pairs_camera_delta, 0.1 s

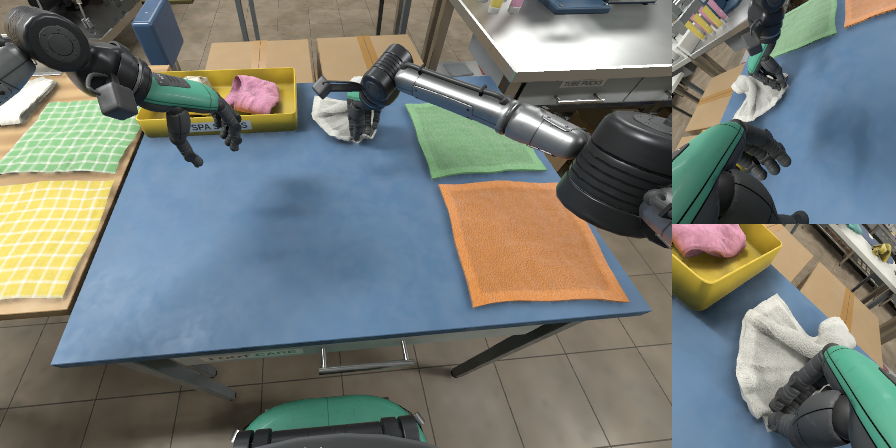R 45 -205 688, -1 57 82, -18 -81 56, 0, tips 15 39 125, 20 53 126, 3 54 126, -12 48 122, -28 49 109. L -197 -119 495, -1 57 82, -76 53 -37, 46, tips 15 -17 124, 21 -78 125, 4 -77 125, -12 -78 121, -28 -81 109. Base. Head -5 47. Camera 1266, 1 -57 -82

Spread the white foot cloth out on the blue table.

R: position x=+1 y=+2 z=+3 rotation rx=-0.3 ry=+0.1 rz=+0.0 thumb thumb_x=+3 thumb_y=+24 thumb_z=-10 index index_x=+0 index_y=-13 index_z=-6 middle middle_x=+1 middle_y=-6 middle_z=-3 ring ring_x=+0 ring_y=-1 ring_z=+0 little little_x=+0 little_y=+0 little_z=+0 | L: position x=+0 y=+0 z=+1 grip=+1 thumb thumb_x=+0 thumb_y=+0 thumb_z=+0 index index_x=+0 index_y=+0 index_z=+0 middle middle_x=+0 middle_y=+0 middle_z=+0 ring ring_x=+0 ring_y=+0 ring_z=+0 little little_x=+0 little_y=+0 little_z=+0 | base forward=+0 left=+0 turn_left=+0.0
